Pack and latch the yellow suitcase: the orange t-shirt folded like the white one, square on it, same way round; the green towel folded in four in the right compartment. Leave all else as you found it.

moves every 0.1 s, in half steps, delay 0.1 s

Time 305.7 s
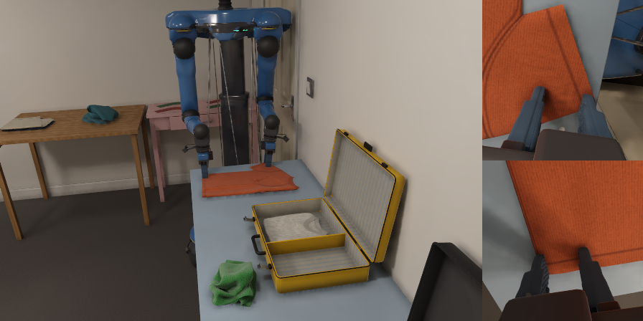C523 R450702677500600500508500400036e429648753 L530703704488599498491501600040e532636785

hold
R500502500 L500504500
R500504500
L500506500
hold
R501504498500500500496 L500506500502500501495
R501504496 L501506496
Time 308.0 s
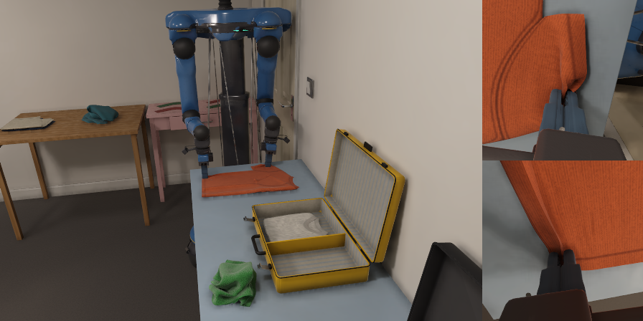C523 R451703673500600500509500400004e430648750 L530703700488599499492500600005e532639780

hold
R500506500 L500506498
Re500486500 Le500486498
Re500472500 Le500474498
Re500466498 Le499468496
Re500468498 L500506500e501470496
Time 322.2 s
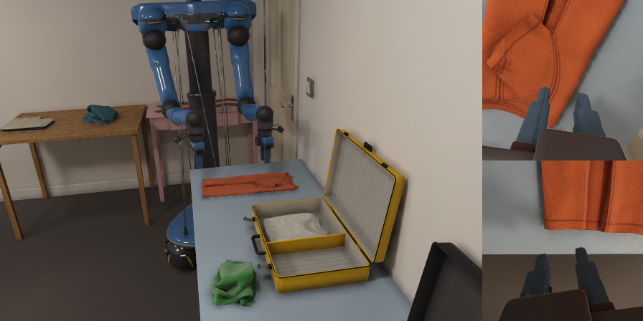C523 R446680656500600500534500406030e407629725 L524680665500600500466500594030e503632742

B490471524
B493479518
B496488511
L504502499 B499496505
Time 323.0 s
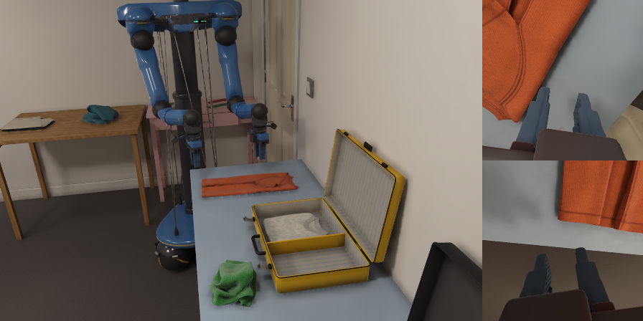C523 R443680659500600500544500410030e396629724 L520680677499600500456500590030e490632751

B503467538
B504462545
B505457552
B506452557
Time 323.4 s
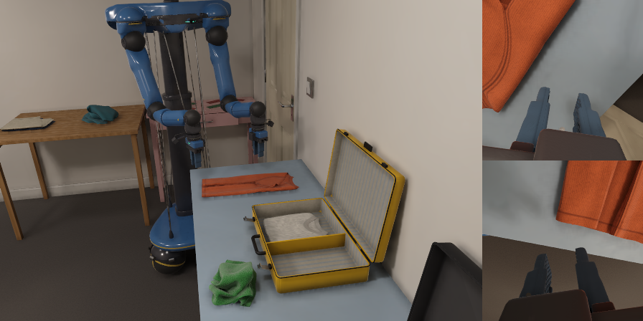C523 R444680658500600500554500416030e391629717 L518680684500600500446500584030e481632754

B506448563
B507444568
B508440573
B509437576
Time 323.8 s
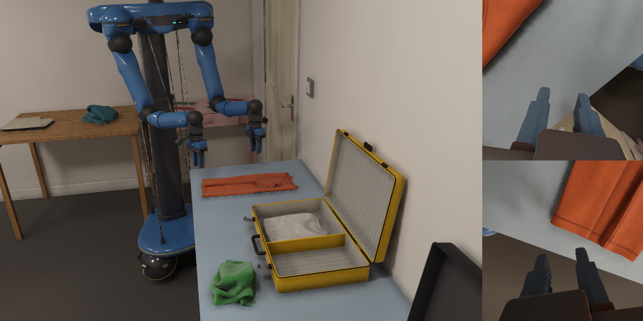C523 R447680656500600500569500428030e383629703 L514680696500600500431500572030e464632757

B509436578
B509435579
B509434580
B510433580
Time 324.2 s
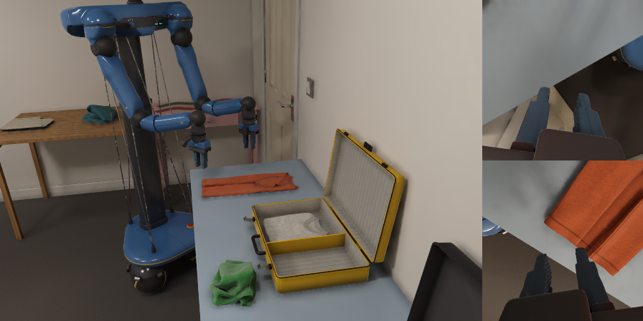C523 R451680654500600500584500446030e377629685 L506680709500600500416500554030e443632757

B510434580
B509436578
B508439575
B507442571
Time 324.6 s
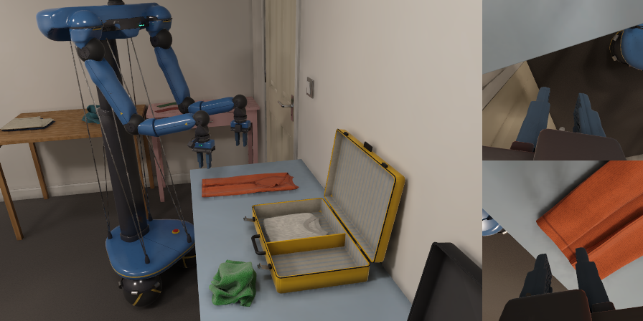C523 R455680653500600500595500469030e377629665 L496680720500600500405500531030e423632751

B507445566
B506449561
B506454556
B505459550
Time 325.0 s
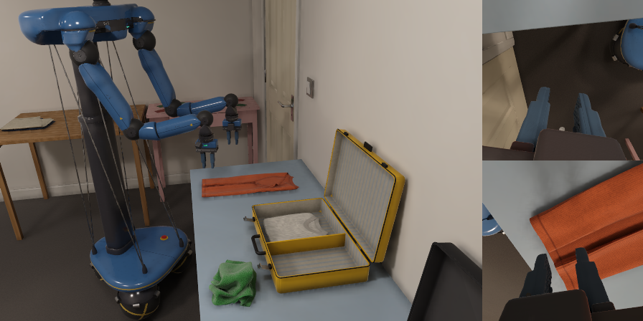C523 R459680653500600500599500489030e380629648 L485680727500600500401500511030e407632742

B504464543
B502471535
B502477528
B501484520
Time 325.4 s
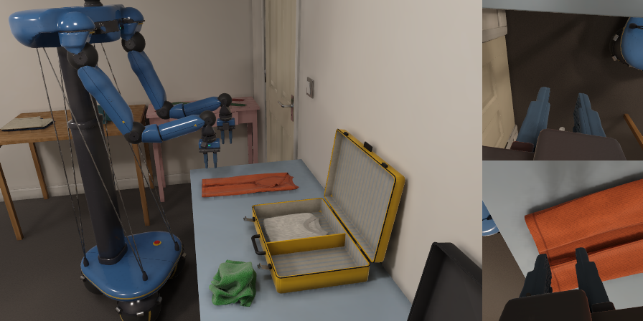C523 R462680653500600500600500503030e383629638 L477680730500600500400500497030e398632735

B500491512
B500496505
B504494504
B509487509
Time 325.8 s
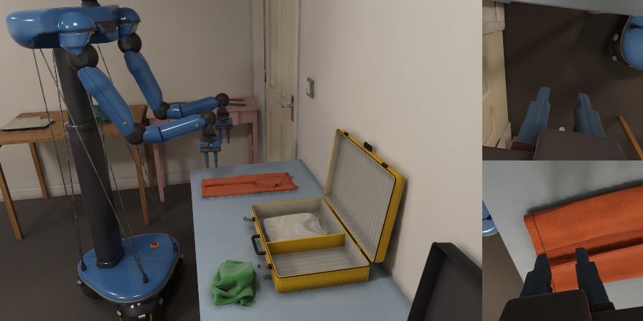C523 R462680653500600500600500507030e385629635 L474680731500600500400500493030e395632732

B514478516
B519469521
B523462526
B527457531
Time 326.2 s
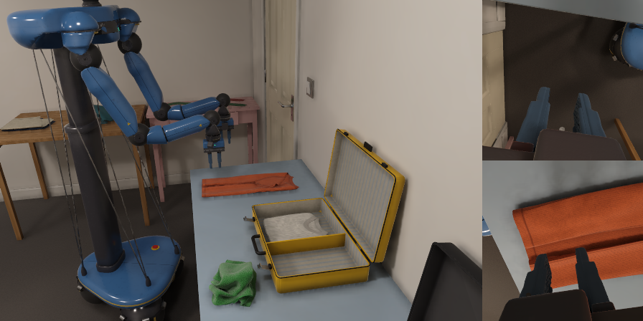C523 R468680651500600499599500511030e391629628 L476680728500600499401500488030e397632725

B530453535
B533450537
B535448539
B536447540
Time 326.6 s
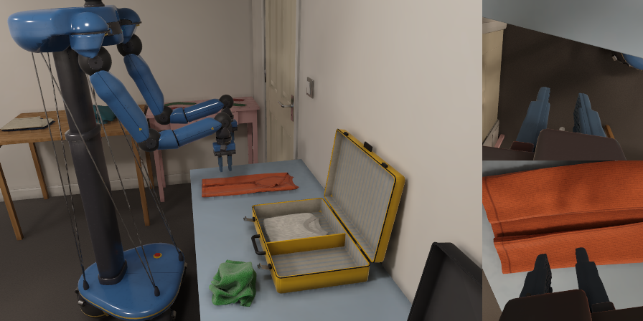C523 R480680641500600500598500522030e407629611 L481680719500600500402500478030e403632709

B535446540
B534447539
B532450537
B530455534
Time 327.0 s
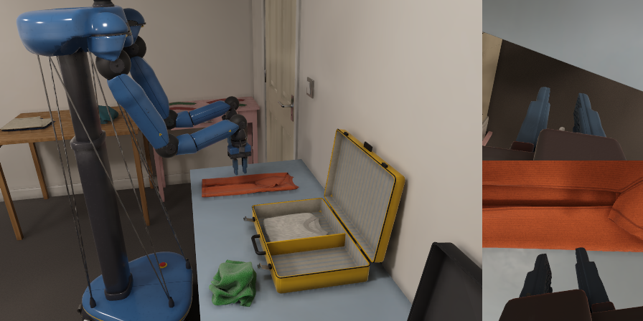C523 R497680633500600500594500534030e428629594 L488680711500600500406500466030e411632691

B526460530
B522465525
B517472520
B513480515
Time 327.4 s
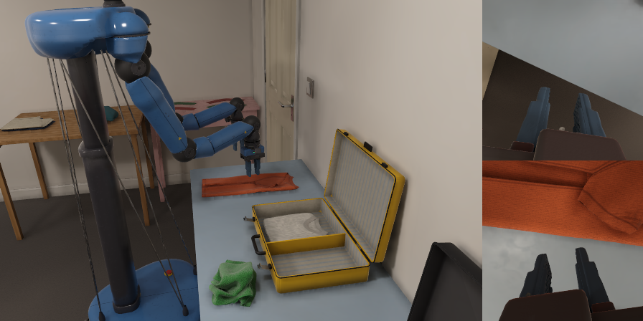C523 R511680628500600500591500542030e445629583 L494680705500600500410500457030e419632678

B508488509
hold
hold
hold
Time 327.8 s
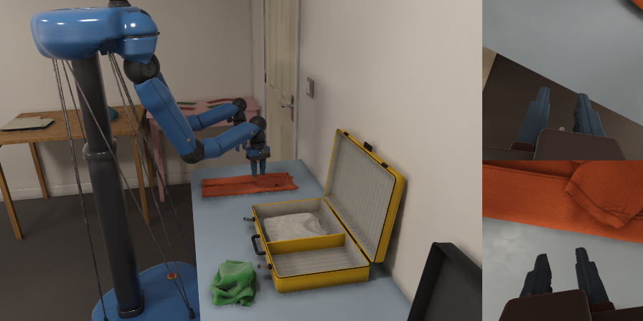C523 R515680627500600500589500545030e451629580 L496680703500600500411500455030e422632674

hold
hold
hold
hold
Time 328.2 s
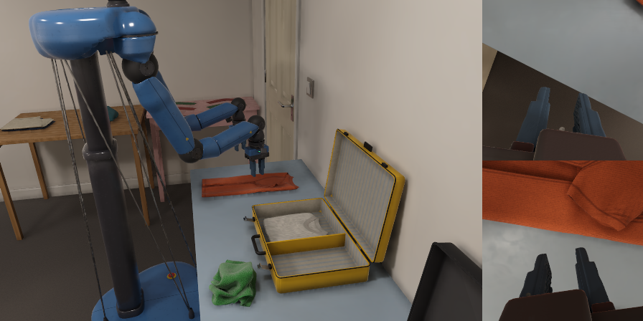C523 R514680628500600500589500545030e450629580 L495680704500600500411500455030e422632674

hold
hold
R500498502 L500498500
R509494502500504500500 L514494488500504500500
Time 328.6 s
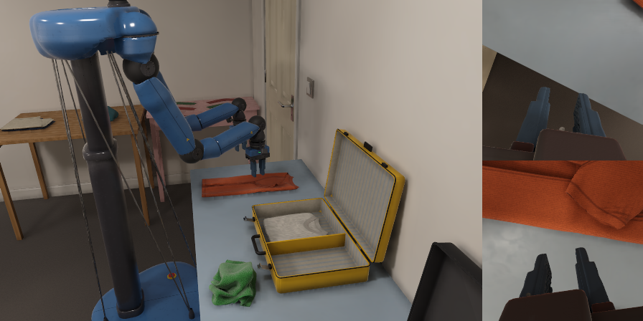C523 R515680627500600500589500545030e451629580 L496680703500600500411500455030e422632674

R519490503502508500503 L531490476498508500503
R531484507502510501500 L546484463498510500500
R537480509502512501505 L555480455498512499505
R540478510502514501500 L558478452498514499500
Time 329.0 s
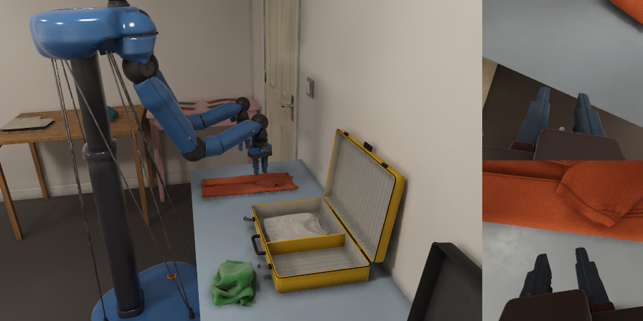C523 R518678629500600501591500541030e454627582 L502678699500600499409500459030e427631674

R540478510502514500500 L560478454498514499506
R540478510502514500500 L560478452498514499500
R538478511502514501503 L558478452498514499500
R540478510502514501500 L558478452498514499500
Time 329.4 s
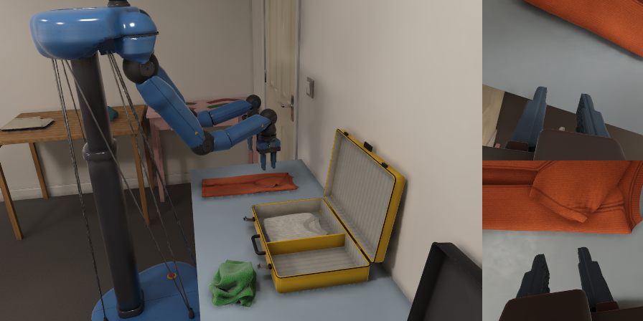C523 R527673631500600503595500531035e462623585 L515673688501600497405500469036e438626672

R540478510504514499500 L560478452498514499504
R540478510504514499500 L560478452498514499500
R539478509502514500503 L558478454496514499500
R537478509502514501500 L558478454496514499500
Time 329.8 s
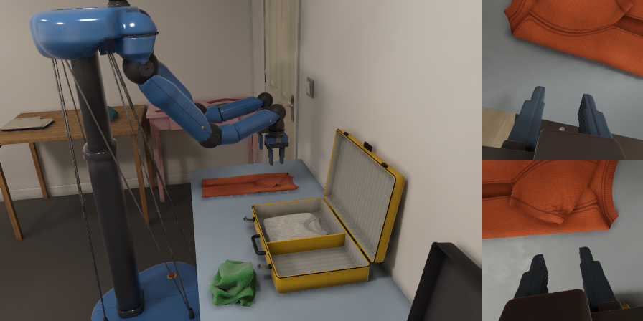C523 R536668633499600505598500520038e469617588 L529668677501600495402500480040e449619670

R536478511502514501500 L556480455498514499500
R531482509502510500500 L544484464500510498500
R520488505502506500500 L530488474500506498503
R509494502 L515492488498504500500
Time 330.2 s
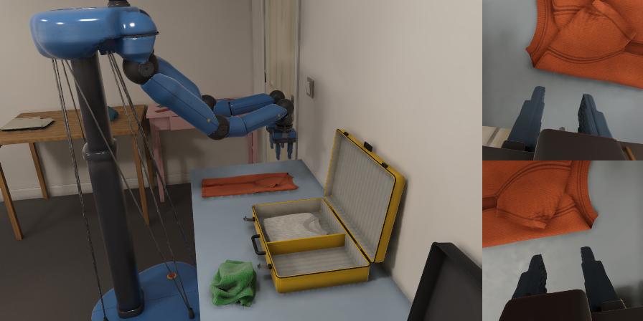C523 R544664636499600507599500510041e476610591 L541664668500600494401500490040e460609667

R502496500500502500500
L498498500500500498500
hold
hold
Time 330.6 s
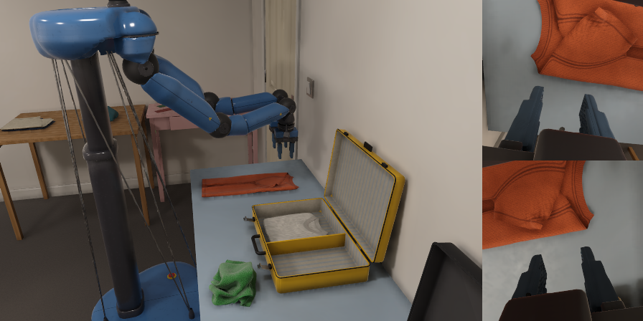C523 R546663636499600507600500508041e477609591 L543663666501600493400500491043e462607666

hold
R500500500 L500502500
R500508500e500510500 L500508500e502508500
R498522500e500524500 L498522500e500522500
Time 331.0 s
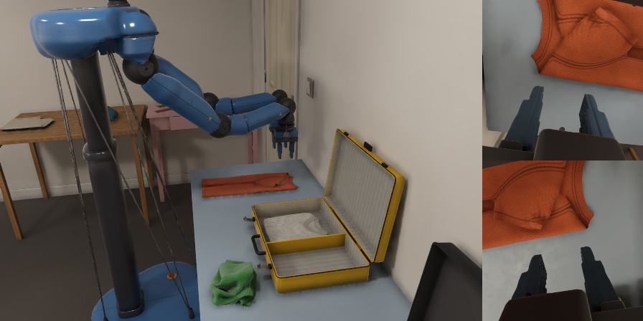C523 R546664636499600507600500508041e477609591 L543664666501600493400500491043e462607666

R498538500e498536500 L498536500e500534500
R500548502e500540500 L500546500e500538500
R500546500e500540500 L500548500e502540500
R500538500e500540500 L500540500e502538500
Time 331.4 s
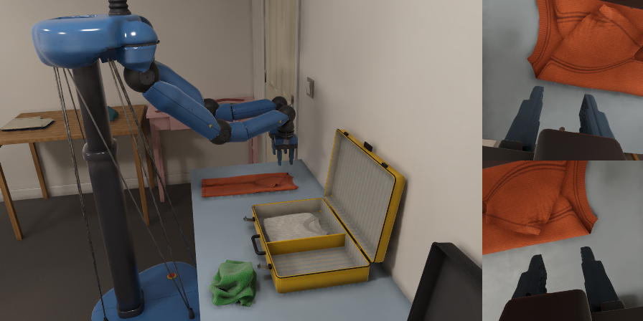C523 R545673636499600507600500508041e477616591 L542673666501600493400500491043e462614666

R500538500e500540500 L500538500e502538500
R500540500e500540500 L500538500e502540500
R500536500e500542500 L498538500e500540500
R500536500e500542500 L500538500e500540500
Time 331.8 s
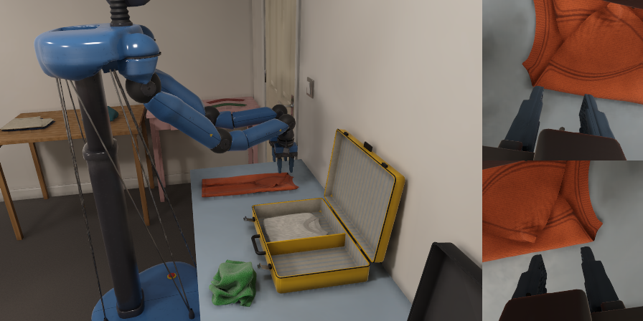C523 R546682636499600507600500508041e477625591 L543682666501600493400500491043e462623666

R500536500e500542500 L500536500e500540500
R500526500e500538500 L500524500e502538500
hold
L498500499
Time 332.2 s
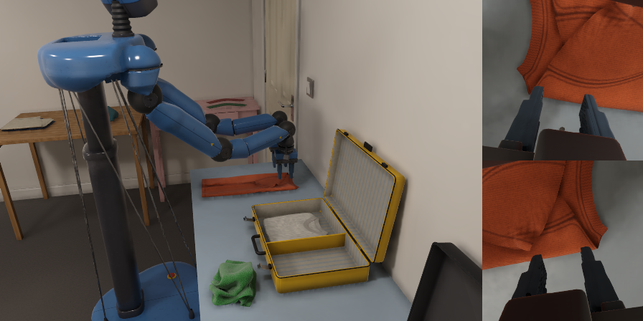C523 R546689636499600507600500508041e477634591 L543689667501600493400500491043e462632666

hold
R498502499
hold
R500502500 L500502500
